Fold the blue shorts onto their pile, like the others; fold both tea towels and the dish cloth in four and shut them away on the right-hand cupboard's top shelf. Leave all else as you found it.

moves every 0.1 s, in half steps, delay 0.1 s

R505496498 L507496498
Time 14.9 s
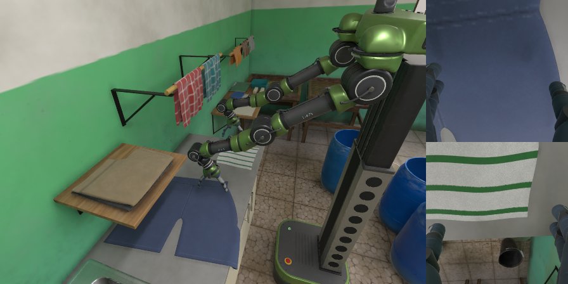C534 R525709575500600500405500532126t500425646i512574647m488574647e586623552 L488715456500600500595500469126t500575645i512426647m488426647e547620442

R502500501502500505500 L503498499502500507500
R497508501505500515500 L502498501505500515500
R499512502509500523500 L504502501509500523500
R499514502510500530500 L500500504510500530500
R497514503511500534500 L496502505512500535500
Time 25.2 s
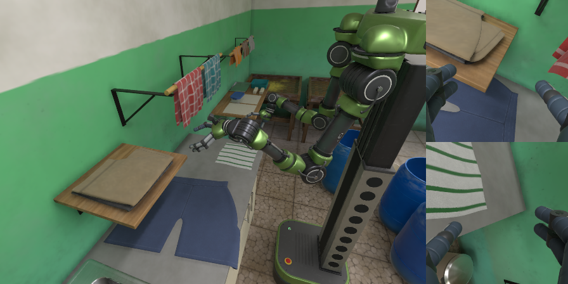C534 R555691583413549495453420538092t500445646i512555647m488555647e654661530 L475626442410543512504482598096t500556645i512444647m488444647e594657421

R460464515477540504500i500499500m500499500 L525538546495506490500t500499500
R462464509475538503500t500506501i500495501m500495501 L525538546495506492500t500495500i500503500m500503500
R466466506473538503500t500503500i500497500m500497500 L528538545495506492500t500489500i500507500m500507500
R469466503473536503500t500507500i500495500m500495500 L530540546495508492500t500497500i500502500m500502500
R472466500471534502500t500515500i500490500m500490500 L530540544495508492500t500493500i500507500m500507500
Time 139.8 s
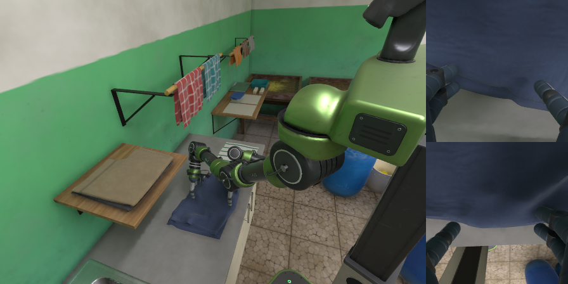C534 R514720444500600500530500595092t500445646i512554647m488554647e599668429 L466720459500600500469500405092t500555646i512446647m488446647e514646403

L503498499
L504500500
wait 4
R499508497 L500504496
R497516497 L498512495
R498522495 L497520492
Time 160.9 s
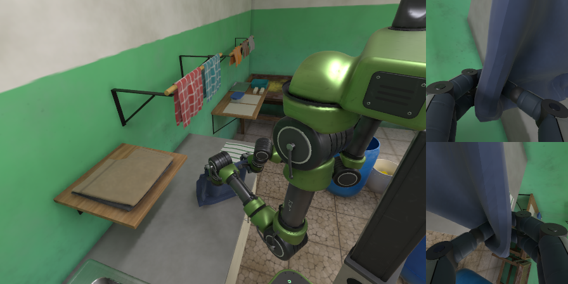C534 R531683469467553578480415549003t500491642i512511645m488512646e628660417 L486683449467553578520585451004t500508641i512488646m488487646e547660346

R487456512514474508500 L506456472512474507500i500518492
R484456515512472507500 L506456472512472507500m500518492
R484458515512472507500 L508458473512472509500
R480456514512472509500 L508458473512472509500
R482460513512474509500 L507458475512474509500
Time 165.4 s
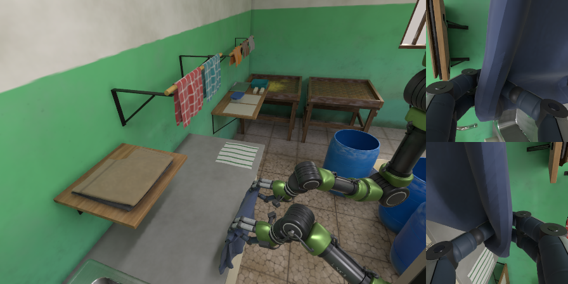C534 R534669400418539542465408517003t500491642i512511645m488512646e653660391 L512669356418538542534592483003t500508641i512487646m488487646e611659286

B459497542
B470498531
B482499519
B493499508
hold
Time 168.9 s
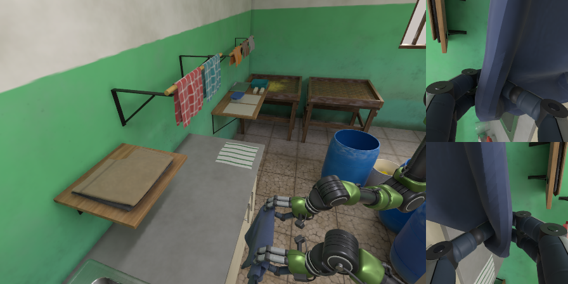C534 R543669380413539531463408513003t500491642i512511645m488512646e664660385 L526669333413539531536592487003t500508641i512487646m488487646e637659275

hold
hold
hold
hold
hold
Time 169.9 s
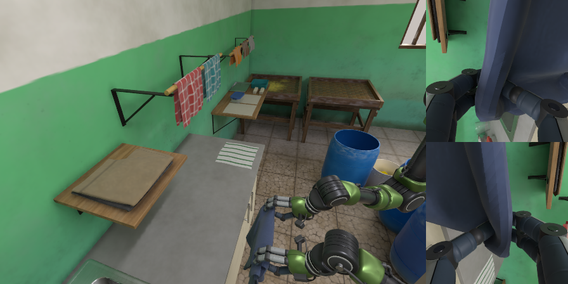C534 R543669380413539531463408513003t500491642i512511645m488512646e664660385 L526669333413539531536592487003t500508641i512487646m488487646e637659275

hold
hold
hold
hold
hold
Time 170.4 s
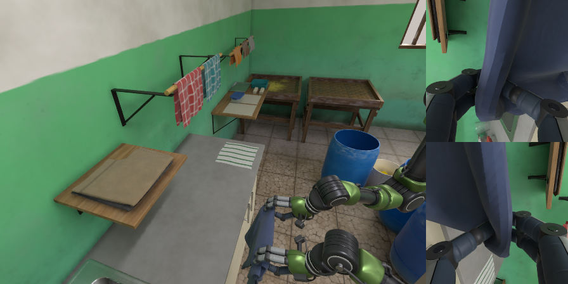C534 R543669380413539531463408513003t500491642i512511645m488512646e664660385 L526669333413539531536592487003t500508641i512487646m488487646e637659275

hold
hold
hold
hold
hold
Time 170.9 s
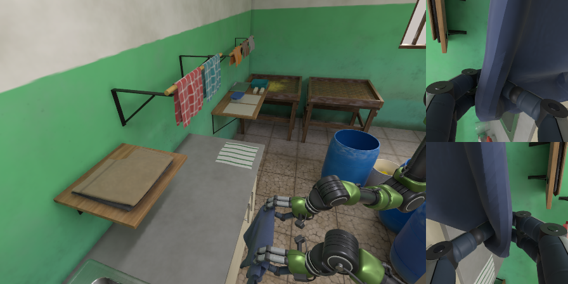C534 R543669380413539531463408513003t500491642i512511645m488512646e664660385 L526669333413539531536592487003t500508641i512487646m488487646e637659275

hold
hold
hold
hold
hold
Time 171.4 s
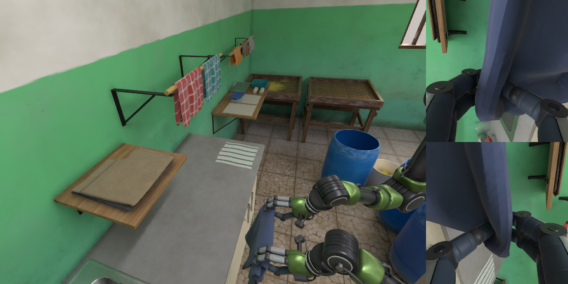C534 R543669380413539531463408513003t500491642i512511645m488512646e664660385 L526669333413539531536592487003t500508641i512487646m488487646e637659275

hold
hold
hold
hold
hold
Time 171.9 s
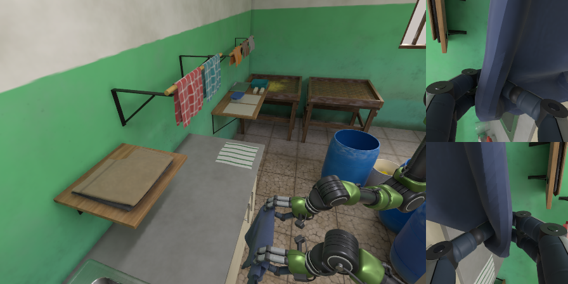C534 R543669380413539531463408513003t500491642i512511645m488512646e664660385 L526669333413539531536592487003t500508641i512487646m488487646e637659275

hold
hold
hold
hold
hold
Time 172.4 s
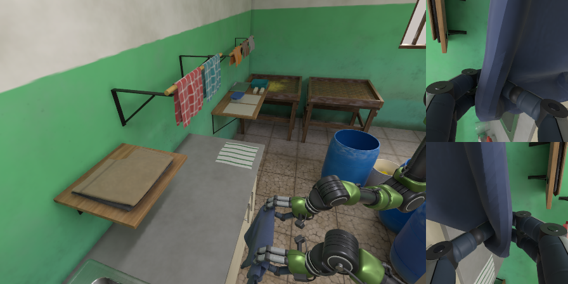C534 R543669380413539531463408513003t500491642i512511645m488512646e664660385 L526669333413539531536592487003t500508641i512487646m488487646e637659275

R482472514501500503500 L481470512501500503500
R460444527502500507500 L457444524502500505500
R440422539503500508500 L440422535503500508500
R435420542503500508500 L435420537
R436418540502500507500 L436418538503498508500
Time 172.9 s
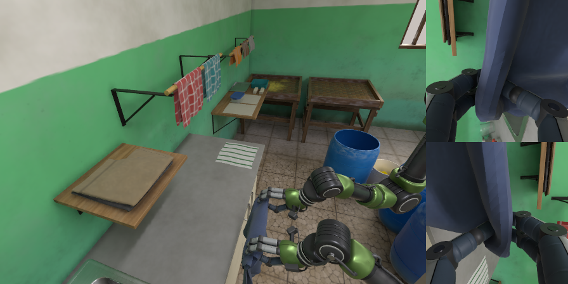C534 R537661384412536531466407512003t500491642i512511645m488512646e657660383 L520662337412536532534593488003t500508641i512487646m488487646e630660279

R438418539502500507500 L437418536
R441416537503500508500 L441416537503498508500
R440416539503500508500 L441416537503500508500
R438416539503500508500 L439416537503500508500
R436416538503500508500 L437416536503500508500
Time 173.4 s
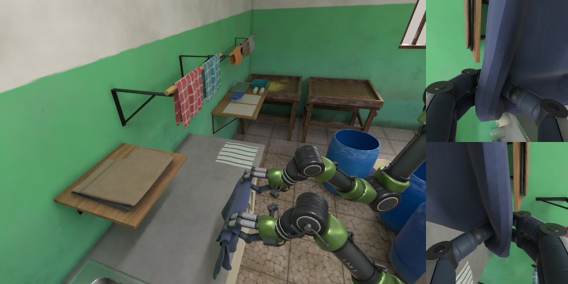C534 R521642393410531532471405510003t500491642i512511645m488512646e640656383 L504642346410531532529595490003t500508641i512487646m488487646e611658291

R436418538503498508500 L436418538502500507500
R438418539503498508500 L439418537502500507500
R446416535502500507500 L447416533502500507500
R452414531502500507500 L453414529503500508500
R458412527502500507500 L457412524
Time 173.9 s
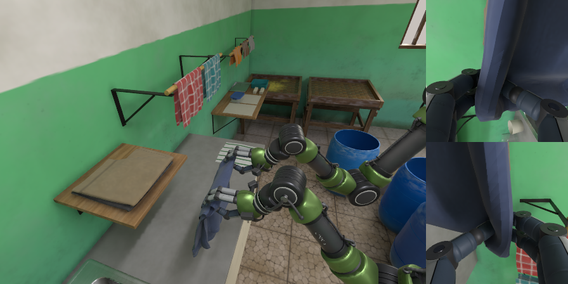C534 R507624402409526532476403508003t500491642i512511645m488512646e622649385 L490624354409526532524597492003t500508641i512487646m488487646e594651302

R458412525503500508500 L457412522502500507500
R459412523 L457412522502500507500
R457414524502500505500 L457414524502498507500
R457414524502500505500 L457414524502498505500
R457414524502500507500 L457414524502500505500
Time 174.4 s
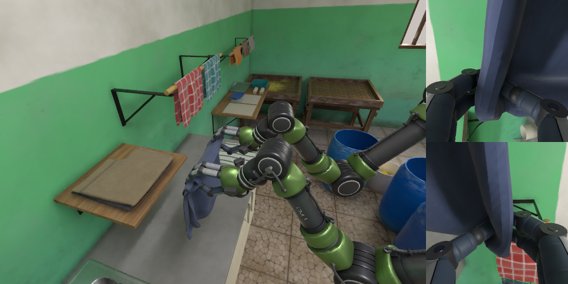C534 R498607407408522532479402507003t500491642i512511645m488512646e606639387 L481608359408522532520598493003t500507641i512487646m488487646e580641311

R458412525502500507500 L457414524502500505500
R458412525502500507500 L457412524503500508500
R458412525504500506500 L457412522
R458412525504500506500 L457412522502500507500
R458412525502500505500 L457412522502500505500
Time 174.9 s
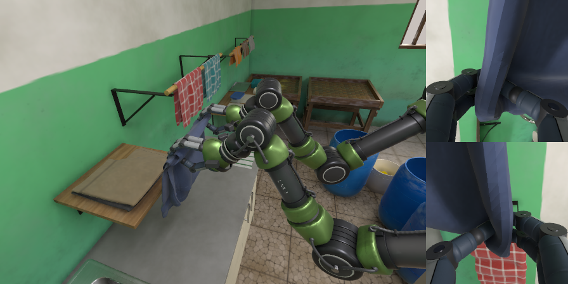C534 R486587413407517533484401505003t500491642i512511645m488512646e593627390 L469587365407517532516599495003t500507641i512487646m488487646e567628318

R461418524502500507500 L460418521502500505500
R475442516 L473442515502500505500m500519491
R488470508 L489470507
Li500519491
hold
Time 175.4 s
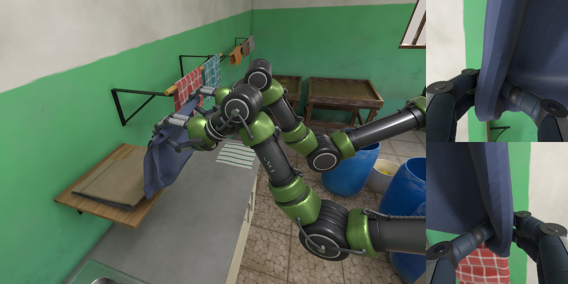C534 R479574417407514533487401505003t500491642i512511645m488512646e585615393 L462575369406514533513599495003t500507641i512487646m488487646e560616323

hold
hold
hold
L503498499 B505500500
B512500500
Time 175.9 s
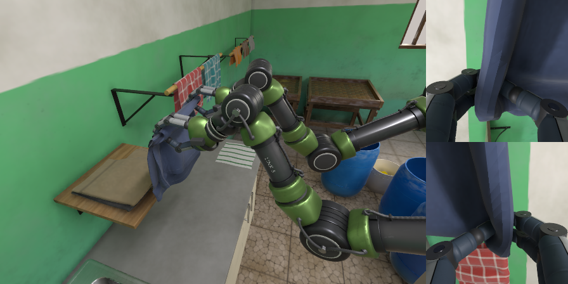C534 R479574417406514533487401505003t500491642i512511645m488512646e585615393 L463574369406514533513599496003t500507641i512487646m488487646e560616323

B519500500
B526500500
B532500501
B537500501
B541500501
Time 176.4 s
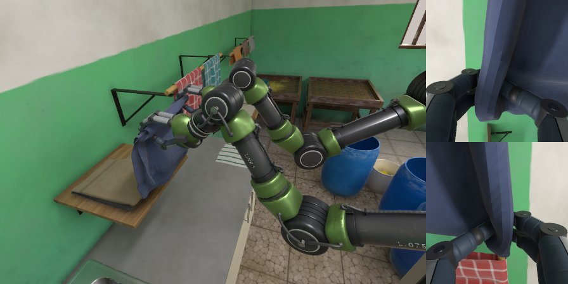C534 R467575421406514533487401505003t500491642i512511645m488512646e574615397 L450574373406514532513599496003t500507641i512487646m488487646e549616326

B544501500
B546501500
B547500500
B546500501
B544500501
